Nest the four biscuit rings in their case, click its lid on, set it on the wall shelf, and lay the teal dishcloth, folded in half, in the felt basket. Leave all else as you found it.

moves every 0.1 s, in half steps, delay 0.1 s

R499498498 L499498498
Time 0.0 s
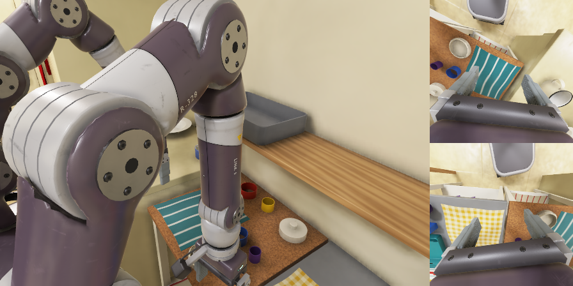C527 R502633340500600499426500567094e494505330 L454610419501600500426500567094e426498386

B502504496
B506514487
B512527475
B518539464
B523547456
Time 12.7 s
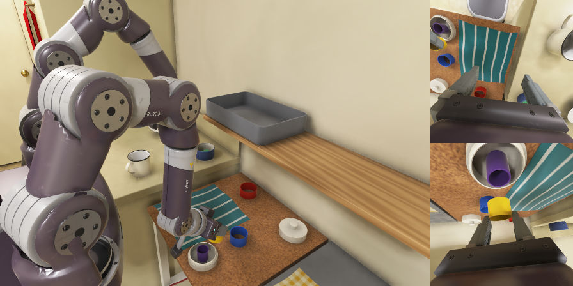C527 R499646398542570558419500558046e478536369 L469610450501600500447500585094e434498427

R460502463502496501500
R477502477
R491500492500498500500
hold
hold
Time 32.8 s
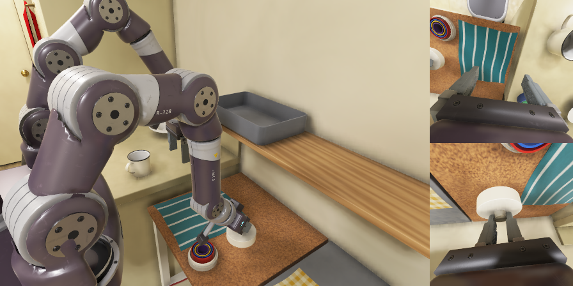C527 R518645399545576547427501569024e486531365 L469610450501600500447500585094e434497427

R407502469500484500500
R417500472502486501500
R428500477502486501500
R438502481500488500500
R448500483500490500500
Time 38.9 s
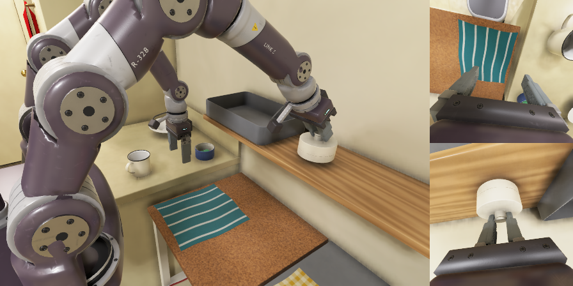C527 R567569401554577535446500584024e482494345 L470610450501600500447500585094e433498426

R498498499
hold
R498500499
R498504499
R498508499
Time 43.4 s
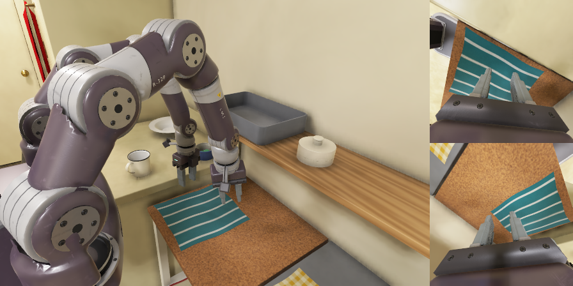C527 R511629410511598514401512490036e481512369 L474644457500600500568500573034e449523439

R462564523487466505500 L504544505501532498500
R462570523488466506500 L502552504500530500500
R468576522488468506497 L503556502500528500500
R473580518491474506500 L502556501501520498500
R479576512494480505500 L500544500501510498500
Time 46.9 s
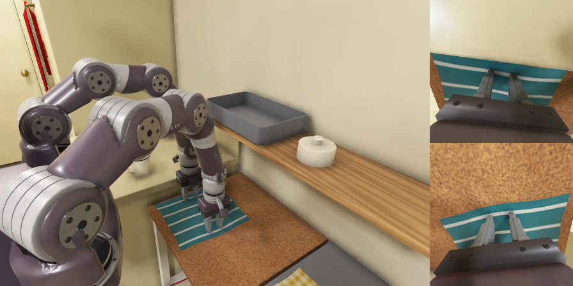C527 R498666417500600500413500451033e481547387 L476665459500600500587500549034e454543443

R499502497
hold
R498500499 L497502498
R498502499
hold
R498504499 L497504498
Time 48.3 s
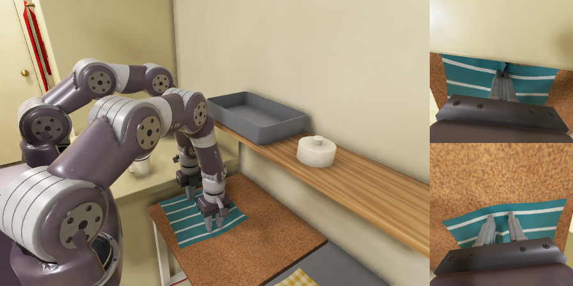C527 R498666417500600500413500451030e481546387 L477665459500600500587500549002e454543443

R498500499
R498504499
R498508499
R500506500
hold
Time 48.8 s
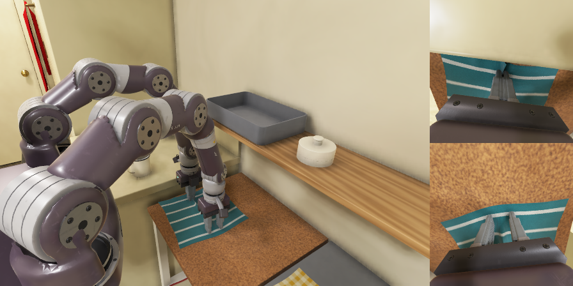C527 R498667417500600500413500451034e481547387 L477665459500600500587499549002e454543443

hold
hold
R498500499
R498502499
R498504499
R498504499
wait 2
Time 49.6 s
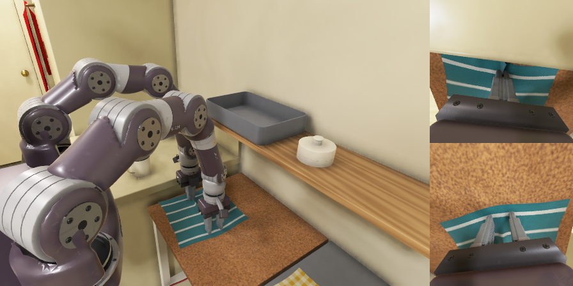C527 R498667417500600499413500451034e481548387 L477665459500600501587499549002e454543443

R498504499502500501490
R498504499502500501490
R499504497500500500490
R499504497500500500490
R499502497500500500490
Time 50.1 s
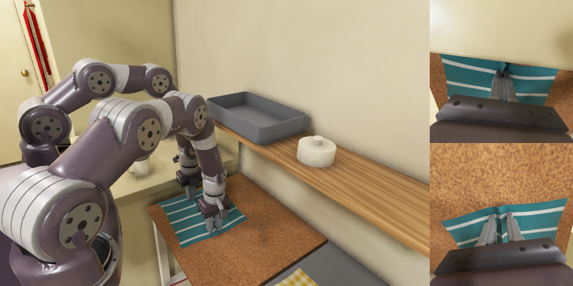C527 R498667417500600499413499451024e481548387 L477665459500600500587499549002e454543443

hold
R498504499
R498504499501500498493
R498504499503500499493
R498504499502500501493
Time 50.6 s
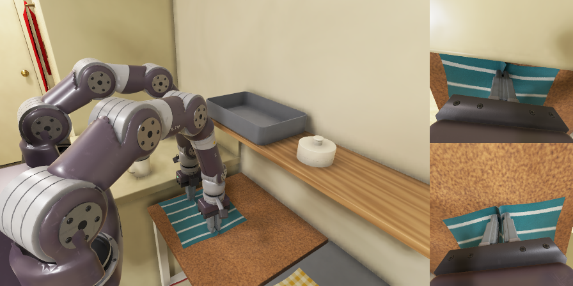C527 R498667417500600500413500451012e481547387 L477665459500600501587499549002e454543443

R501502498500500500495
hold
R498504499
hold
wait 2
R499474497502500497500 L498474496501500498500
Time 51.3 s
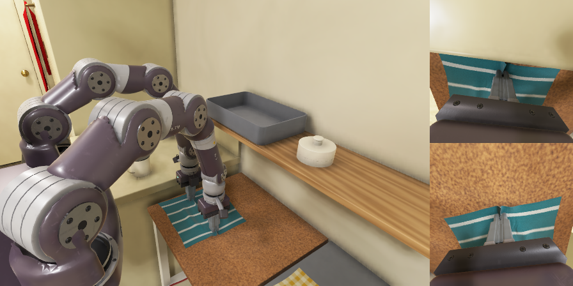C527 R498667417500600500413500451002e481547387 L477665459500600501587499549002e454543443

R501442498505500493500 L501442496502500494500
R501418498507500490500 L502418497505500489500
R501410496505500489500 L501410496507500490500
R501408496505500489500 L502408497507500490500
R504408498505500489500 L506408499505500489500
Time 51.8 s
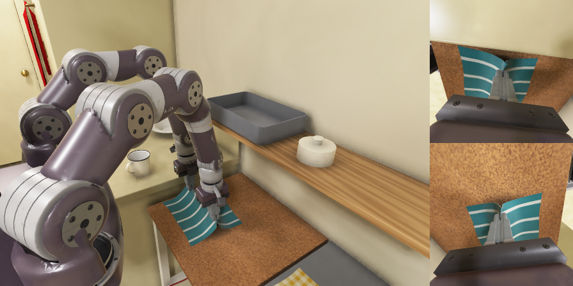C527 R498652417507600504413508451002e478532384 L477649458507600504587492549002e450528440

R507406497506500487500 L506406499506500487500
R505402496507500486500 L506402499507500486500
R505396496509500484500 L507396497507500486500
R508394496507500483500 L508392498510498485500
R511392495508500481500 L510390500511498484500
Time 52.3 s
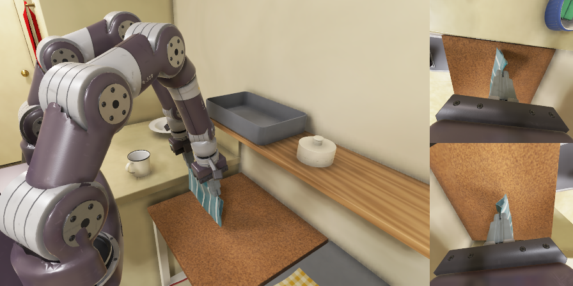C527 R500625417519598512415522452002e471511374 L478623458519598511585478548002e438507432

R511392498510498482500 L510392500510498482500
R511392498510498482500 L509392497510498482500
R511392498510500482500 L510392500510498482500
R511394498510500482500 L510392500510500482500
R511394498510498482500 L510390500511500484500
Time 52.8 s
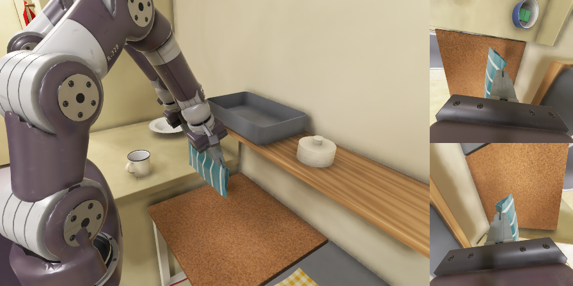C527 R503596418534592521421540454002e462495358 L481594458535591521579460547002e422490420

R509394497508498481500 L510390500511498484500
R511392495510500482500 L510390500510498482500
R511392495510500482500 L510390500510498482500
R511394498510500482500e487488474 L510390500511498484500e452476467
R513392499511498481500e489494480 L512390501513498482500e457476470
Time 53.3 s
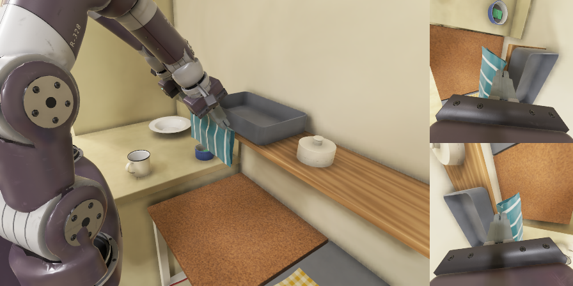C527 R506567418548582530429557457002e454485343 L483564458549582529570443543002e405482408

R516394499511498481500 L515394503513498482500
R527404507513498482500 L528402512511498484500
R544418521510500482500 L544416524511498484500
R564444535507500486500 L561444538509498487500
R574470544507500490500 L573470549508500489500
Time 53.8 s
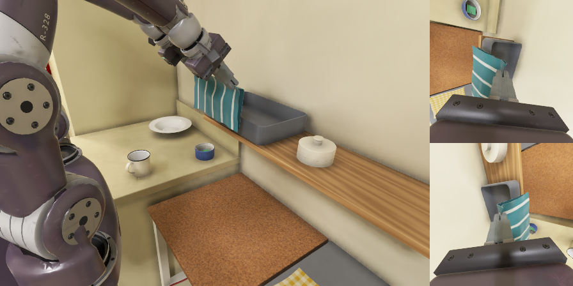C527 R512540420560570538441571462002e451482336 L489538460560570538560429538002e398479403

R579488548506500492500 L578488552507500490500
R579496548504500491500 L578496552506500492500
R576500545503502492500 L576498548505500493500
R572500543505502493500 L570500546
R564502537 L564502542503498495500
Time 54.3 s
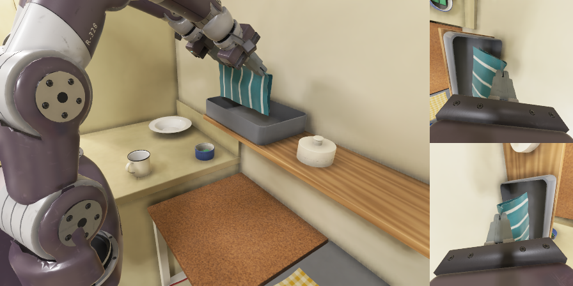C527 R533536433565565541446576465002e461487349 L510534473565564540555424534002e415482414

R558504533 L555504536
R553506532502500497500 L552504534
R552506531 L550506533
R550506530 L549508531
R543508525 L544506528
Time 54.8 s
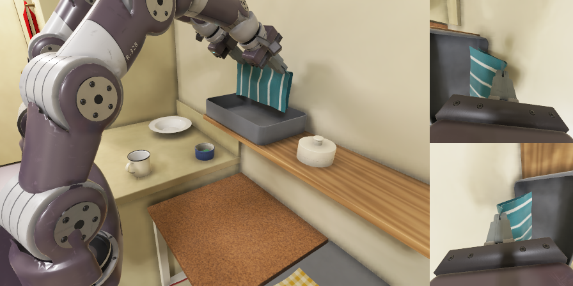C527 R549538443566563542447578467002e471495361 L526535483566563541553422534002e429489423

R527506514 L525504517
hold
L497496498
R496498495500500500500
hold
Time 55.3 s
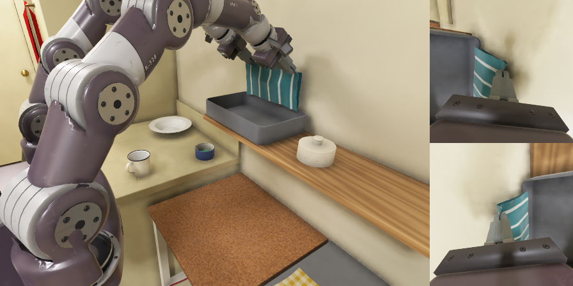C527 R555539447566562542448578467002e476500365 L532536487566563542553422534002e434493426

hold
hold
hold
hold
hold
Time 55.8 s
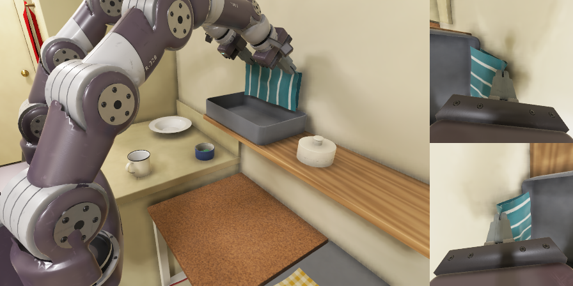C527 R555539447566562542447578467002e476500365 L532536487566563542553422534002e435494426

hold
hold
hold
hold
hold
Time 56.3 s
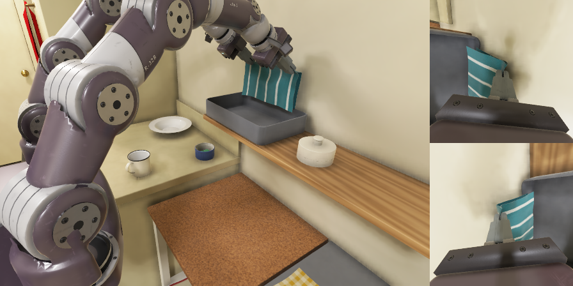C527 R555539447566562542447578467002e476500365 L532536487566563542553422534002e435494426

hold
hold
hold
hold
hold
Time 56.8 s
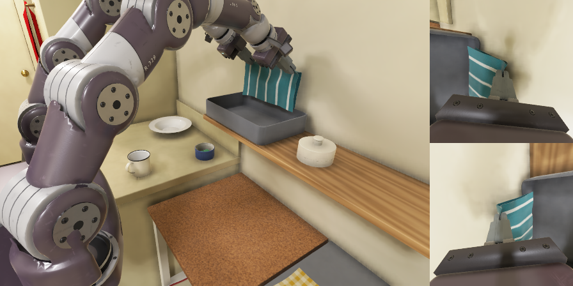C527 R555539447566562542447578467002e476500365 L532536487566563542553422534002e435494426

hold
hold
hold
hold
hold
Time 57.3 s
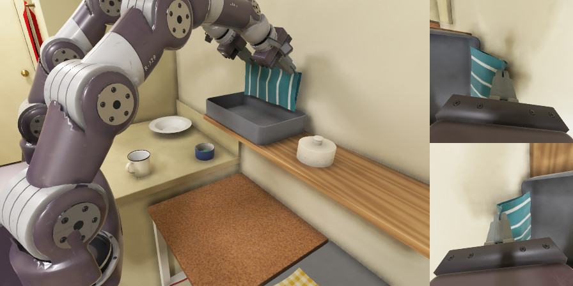C527 R555539447566562542447578467002e476500365 L532536487566563542553422534002e435494426

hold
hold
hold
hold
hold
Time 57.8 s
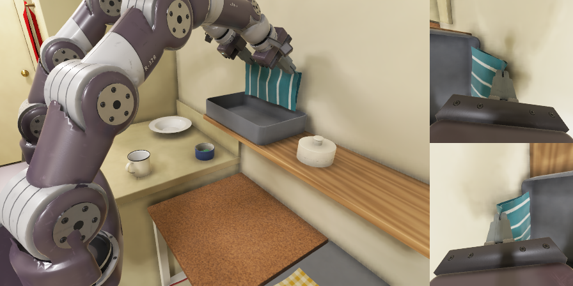C527 R555539447566562542447578467002e476500365 L532536487566563542553422534002e435494426

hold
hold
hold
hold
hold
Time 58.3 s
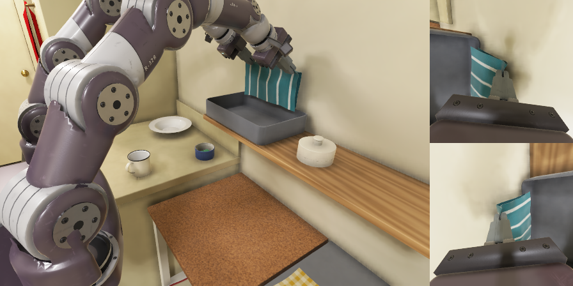C527 R555539447566562542447578467002e476500365 L532536487566563542553422534002e435494426

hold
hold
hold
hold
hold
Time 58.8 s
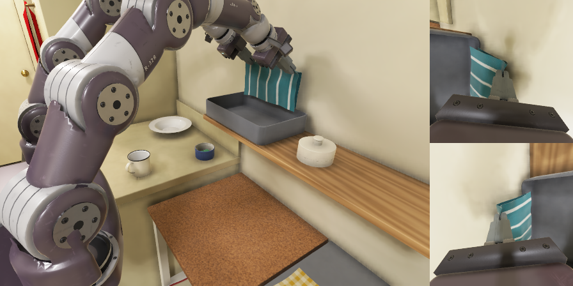C527 R555539447566562542447578467002e476500365 L532536487566563542553422534002e435494426

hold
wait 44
R499522497499500502500e507522505 L498522499499500502500e507522505
R501544498497500505500 L500544500498500506500
R503556499495500507500 L501556503497500508500
R501556498495500507500 L500554500495500507500
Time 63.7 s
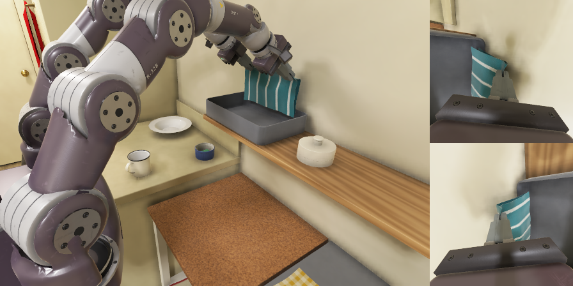C527 R555545447564565541446576465002e477503366 L532542487564565541555424534002e436497427

R491560492493500510500 L490556493494500508500
R481556485493500514500 L479554488494500513500
R470550477490500518500 L468548480490500518500
R461546473488500521500 L458544473488500521500
R456546469485500521500 L455542471487498522500
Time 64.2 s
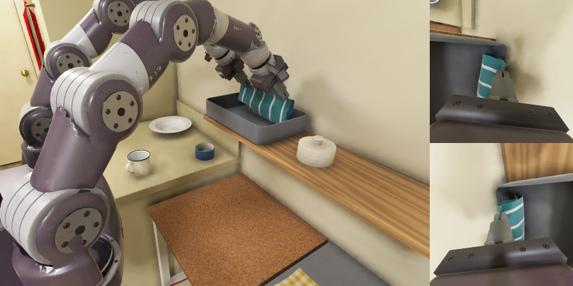C527 R551560445556575536437566460002e478505367 L528557484556575535563434540002e438499428

R456544469485500521500 L455542471487498522500
R461544473487500522500 L459540474487500522500
R464542475487500522500 L463540477485500521500
R467542477485500521500 L466540479486500520500
R467542477486500520500 L468538480488500521500
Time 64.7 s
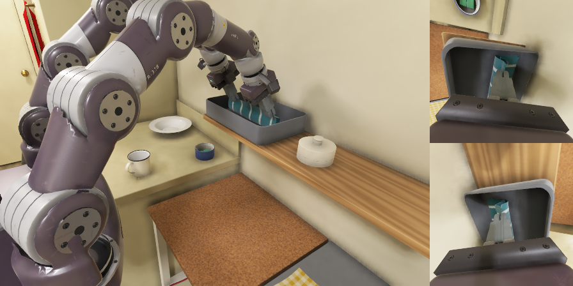C527 R541571438540588526426548453002e477504367 L517569478540588525574452547002e437499428

R470538479489500519500 L470534479489500519500
R474532482490500518500 L474530482490500518500
R485520487492500511500 L484518489
R493508493 L493504495498500503500
hold
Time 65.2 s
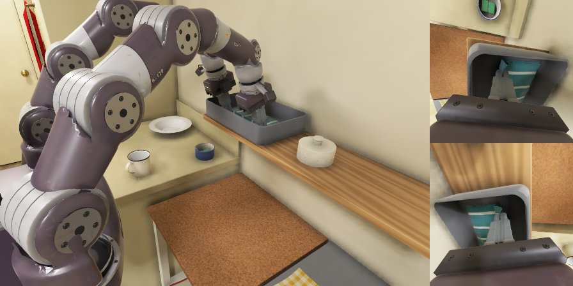C527 R535579434528594518420533449002e479507368 L511577474528594518580466550002e439501429

hold
R499498497500500500511 L498498499500500500511
R499494497501500498500 L499494497
R499472497503500495500 L499472497503500495500
R498448496507502490500 L499448497507500490500
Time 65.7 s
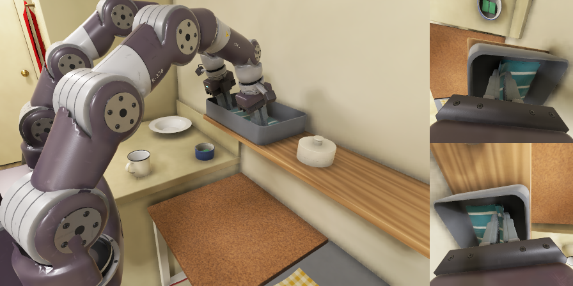C527 R535578434528594518421534449013e479506368 L511576474528594518580467550013e439501429

R493432493509502487500 L496430495509500487500
R490424490509500484513 L491424492510500485513
R479424485510500482500 L479424485513500482500
R467428477512500479517 L467426477514500480517
R454430468513500478500 L456428469514500480500
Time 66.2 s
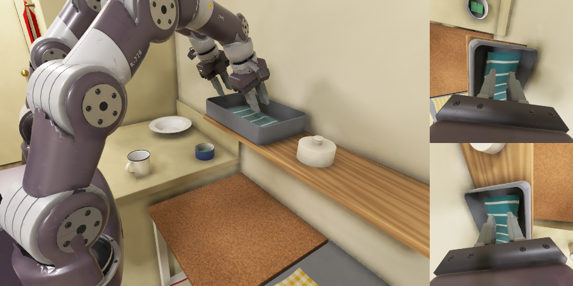C527 R532560432542587526426549454040e471497360 L508557472542587527574450546040e429492423

R446434462514500480512 L447432463512500479512
R451442466513500482500 L451442466511500481500
R462456474507500486500 L462454474509500487500
R480476486503500492500 L480476486505500493500
hold
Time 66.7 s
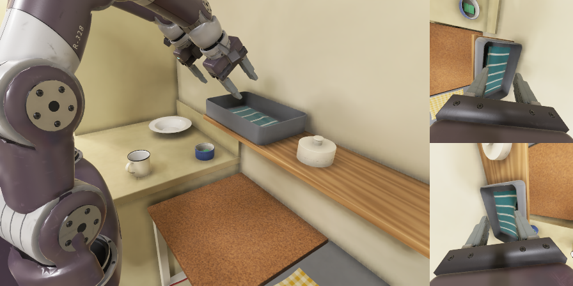C527 R520544425555575535436566460055e457486344 L496542464556575535564434540055e409482410

hold
hold
R498498496
hold
hold
